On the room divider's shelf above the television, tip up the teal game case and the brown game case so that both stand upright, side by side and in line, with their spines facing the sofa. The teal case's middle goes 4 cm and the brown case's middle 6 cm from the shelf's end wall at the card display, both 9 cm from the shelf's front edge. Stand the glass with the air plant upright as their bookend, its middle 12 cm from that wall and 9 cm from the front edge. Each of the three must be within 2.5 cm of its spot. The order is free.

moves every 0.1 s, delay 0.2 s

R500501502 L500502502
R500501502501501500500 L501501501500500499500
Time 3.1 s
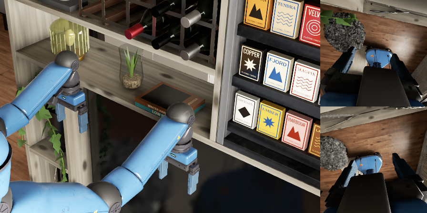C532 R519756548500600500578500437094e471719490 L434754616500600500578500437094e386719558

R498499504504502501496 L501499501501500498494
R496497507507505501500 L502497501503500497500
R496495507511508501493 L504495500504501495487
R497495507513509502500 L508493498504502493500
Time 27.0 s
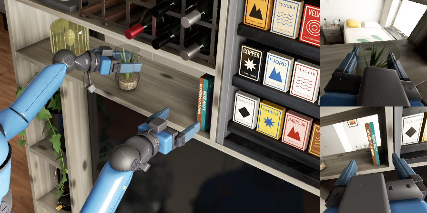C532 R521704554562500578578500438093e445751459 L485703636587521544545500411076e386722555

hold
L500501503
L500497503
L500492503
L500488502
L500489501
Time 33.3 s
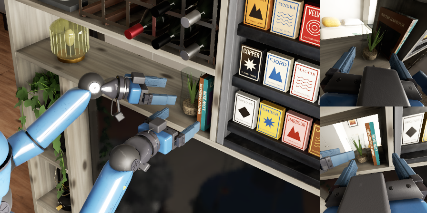C532 R521704555562500578578500438093e445751459 L511703588594521526527500404093e397727537

L478501482
L486501489
L494502496
hold
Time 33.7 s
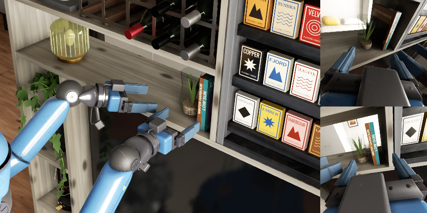C532 R521704554562500578578500438093e445751459 L499703578594521526527499404093e389737530

hold
L500501502
hold
hold
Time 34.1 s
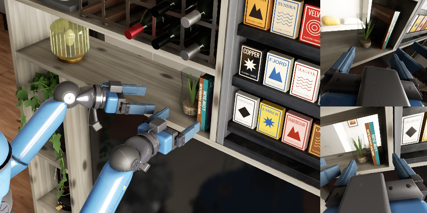C532 R521704555562500578578500438093e445751459 L498704578594521526527499404093e387738529

hold
hold
hold
hold
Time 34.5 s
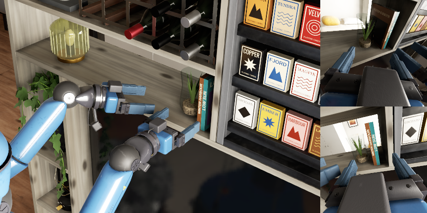C532 R521704554562500578578500438093e445751459 L498703577594521526527499404093e387738529

hold
hold
hold
hold
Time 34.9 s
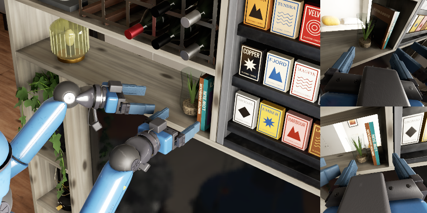C532 R521704555562500578578500438093e445751459 L498704577594521526527499404093e387738529

hold
